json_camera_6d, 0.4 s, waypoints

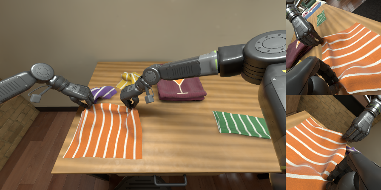R -64 57 582, -1 64 76, -100 -1 0, 0, tips 16 34 123, 20 46 124, 3 43 124, -13 47 121, -28 50 110. L -282 56 582, 0 65 76, -100 -1 0, 0, tips 16 -42 123, 21 -56 124, 4 -52 124, -13 -51 122, -27 -53 110. Base. Head 0 46. Camera 1373, 0 -65 -76
{"right": {"position": [-0.064, 0.057, 0.582], "rotation": [-0.011, 0.765, -0.644, -1.000, -0.014, 0.000], "gripper": 0.000, "thumb": [0.016, 0.034, 0.123], "index": [0.020, 0.046, 0.124], "middle": [0.003, 0.043, 0.124], "ring": [-0.013, 0.047, 0.121], "little": [-0.028, 0.050, 0.110]}, "left": {"position": [-0.282, 0.056, 0.582], "rotation": [-0.005, 0.763, -0.646, -1.000, -0.006, 0.001], "gripper": 0.000, "thumb": [0.016, -0.042, 0.123], "index": [0.021, -0.056, 0.124], "middle": [0.004, -0.052, 0.124], "ring": [-0.013, -0.051, 0.122], "little": [-0.027, -0.053, 0.110]}, "base": [0.000, 0.000, 0.000], "head": [0.000, 0.799]}

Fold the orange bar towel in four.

{"right": {"position": [-0.062, 0.019, 0.536], "rotation": [-0.011, 0.763, -0.646, -1.000, -0.015, 0.000], "gripper": 0.000, "thumb": [0.018, 0.056, 0.114], "index": [0.019, 0.032, 0.117], "middle": [0.004, 0.040, 0.121], "ring": [-0.013, 0.046, 0.121], "little": [-0.028, 0.049, 0.110]}, "left": {"position": [-0.283, 0.018, 0.538], "rotation": [-0.013, 0.762, -0.648, -1.000, -0.011, 0.007], "gripper": 0.000, "thumb": [0.019, -0.063, 0.112], "index": [0.020, -0.044, 0.119], "middle": [0.004, -0.047, 0.122], "ring": [-0.013, -0.051, 0.122], "little": [-0.027, -0.053, 0.110]}, "base": [0.000, 0.000, 0.000], "head": [0.000, 0.799]}
